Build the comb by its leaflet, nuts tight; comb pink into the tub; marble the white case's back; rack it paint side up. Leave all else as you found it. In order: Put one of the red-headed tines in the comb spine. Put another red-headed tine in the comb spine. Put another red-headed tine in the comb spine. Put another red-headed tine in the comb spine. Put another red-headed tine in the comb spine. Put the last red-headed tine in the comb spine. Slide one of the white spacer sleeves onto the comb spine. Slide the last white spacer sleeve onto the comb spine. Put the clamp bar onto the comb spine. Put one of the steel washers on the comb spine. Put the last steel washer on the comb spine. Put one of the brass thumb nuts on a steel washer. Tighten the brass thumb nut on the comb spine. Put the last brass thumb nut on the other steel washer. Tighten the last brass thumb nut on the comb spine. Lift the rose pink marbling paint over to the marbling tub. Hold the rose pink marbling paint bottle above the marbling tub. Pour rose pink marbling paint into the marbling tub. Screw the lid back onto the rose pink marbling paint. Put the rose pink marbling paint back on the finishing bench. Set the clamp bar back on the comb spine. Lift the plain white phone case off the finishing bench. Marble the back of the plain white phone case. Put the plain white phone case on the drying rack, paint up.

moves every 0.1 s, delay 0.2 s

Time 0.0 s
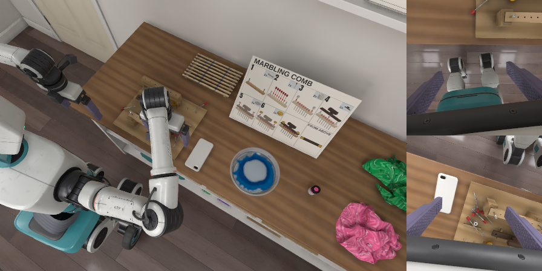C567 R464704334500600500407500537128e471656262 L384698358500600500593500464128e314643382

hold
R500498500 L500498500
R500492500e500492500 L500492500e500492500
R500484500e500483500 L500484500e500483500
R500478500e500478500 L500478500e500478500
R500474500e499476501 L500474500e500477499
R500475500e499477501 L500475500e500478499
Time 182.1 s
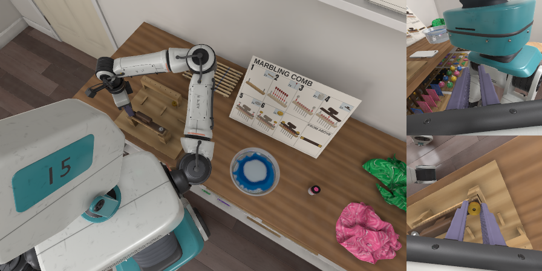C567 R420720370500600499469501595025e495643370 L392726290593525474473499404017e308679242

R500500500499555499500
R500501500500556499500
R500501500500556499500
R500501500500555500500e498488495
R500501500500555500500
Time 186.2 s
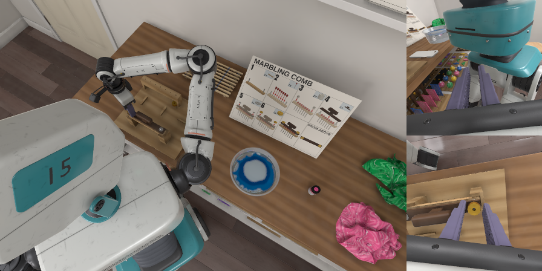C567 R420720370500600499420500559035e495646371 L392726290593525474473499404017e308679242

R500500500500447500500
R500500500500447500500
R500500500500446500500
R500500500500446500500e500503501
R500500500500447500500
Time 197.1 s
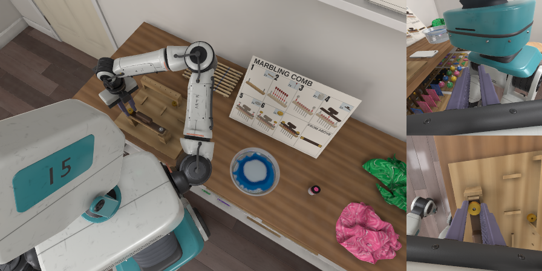C567 R421721370500600499579501561024e495639368 L392726290593525474473499404017e308679242

R500500500500554500500
R500500500500553500500
R500500500500553500500
R500500500500554500500
R500500500500554500500e494487493
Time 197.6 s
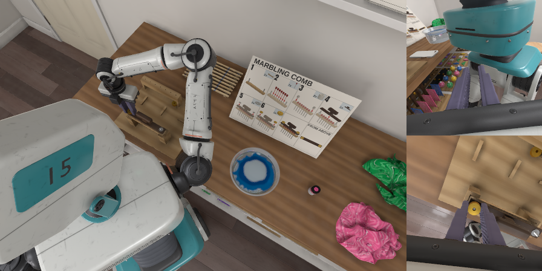C567 R420721370500600500594500465024e493633366 L392726290593525474473499404017e308679242

R500500500500552500510
R500500500500543500500
R500500500500531500500
R500500500500517500500
hold
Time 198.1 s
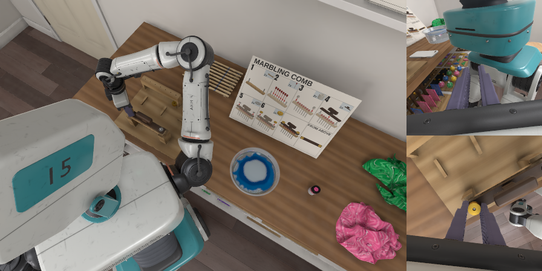C567 R420721370500600500525500403033e490627362 L392726290593525474473499404017e308679242

hold
hold
hold
R500500500500486500500
R500500500500470500500
R500500500500458500500
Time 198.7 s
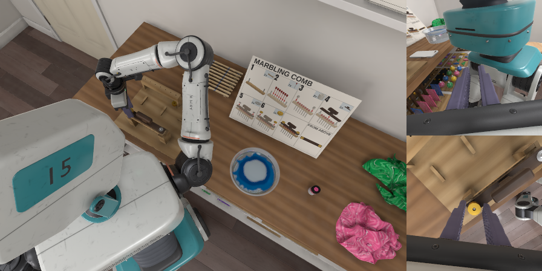C567 R420721370500600500523500403034e490627362 L392726290593525474473499404017e308679242

R500501500500450500500e503510505
R500500501500447500500
R500500501500447500500
R500500500500447500500
R500500500500446500500
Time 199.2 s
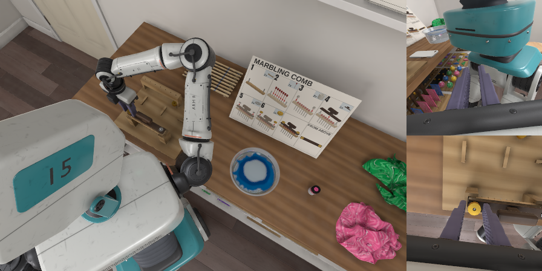C567 R420721370500600500589500455034e492632365 L392726290593525474473499404017e308679242

R500500500500446500500e503508504
R500500500500447500500
R500500500500447500500
R500501500500446501500
R500501500500446501500e503508503
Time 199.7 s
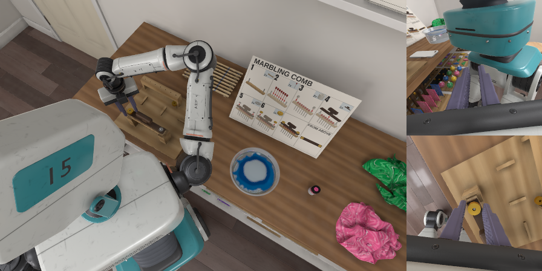C567 R420721370500600500579500561034e494639368 L392726290593525474473499404017e308679242

R500500500500447500500
R500499500500447500500
R500500500500446500500
R500500500500446500500e501506502
R500500500500447500500
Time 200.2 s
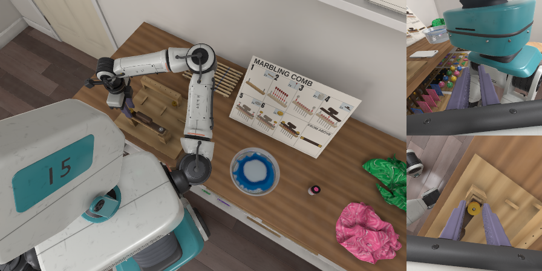C567 R420721370500600499488501599034e495644370 L392726290593525474473499404017e308679242

R500500500500447500500
R500500500500446500500e501506502
R500501500500446500500
R500500500500447500500
R500500500500447500500e500504501
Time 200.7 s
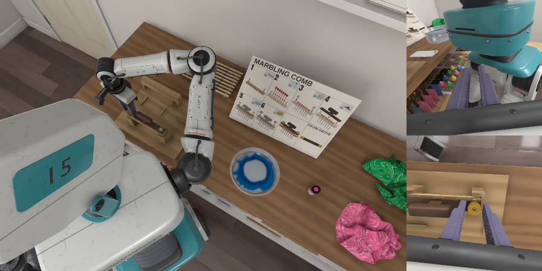C567 R420721370500600499409500541034e495647371 L392726290593525474473499404017e308679242

R500500500500446500500
R500500499500446500500
R500500500500447500500
R500500500500447500500e500504501
R500500500500448500466
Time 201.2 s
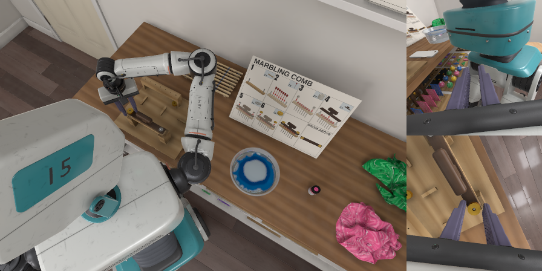C567 R420721370500600499412500453034e496650372 L392726290593525474473499404017e308679242

R500500500500457500500
R500500500500469500500
R500500500500483500500
hold
hold
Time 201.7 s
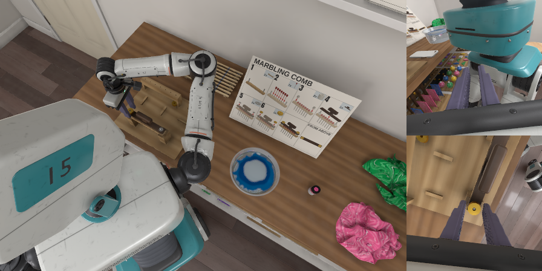C567 R420721370500600499472499404024e495653372 L392726290593525474473499404017e308679242

hold
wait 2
R500501500500514500500
R500501500500530500500e500495499
R500501500500542500500
R500501500500550500500
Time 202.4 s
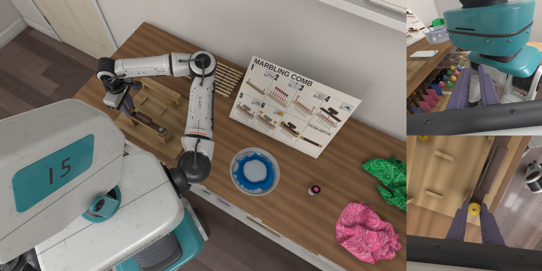C567 R420721370500600499458499409023e496652372 L392726290593525474473499404017e308679242

R500501500500553500500e499493498
R500501500500553500500
R500501500500553499500
R500501500500554500500
R500501500500554500500e500493498
